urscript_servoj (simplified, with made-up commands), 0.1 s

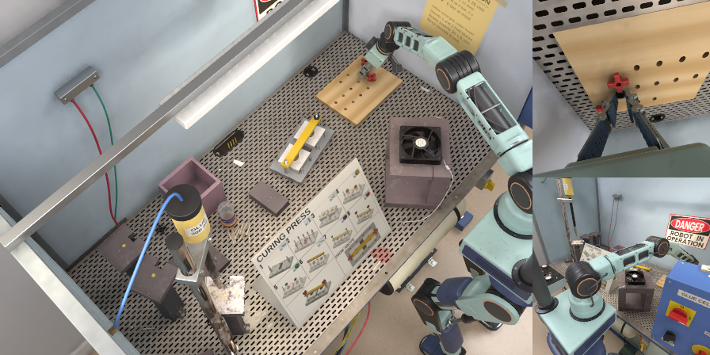R joints 19 75 -8 47 27 40 -44, 766 -240 40, 40 4 -92, -10 99 -1, 18. Torso joints 374. Base. Camera -115 907 1746, 42 -30 -86, -70 -71 -9
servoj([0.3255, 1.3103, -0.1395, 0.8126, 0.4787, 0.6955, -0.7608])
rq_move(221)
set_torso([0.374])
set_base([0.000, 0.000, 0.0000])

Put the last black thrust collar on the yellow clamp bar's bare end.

servoj([0.3247, 1.2960, -0.1402, 0.8221, 0.4769, 0.7000, -0.7592])
rq_move(255)
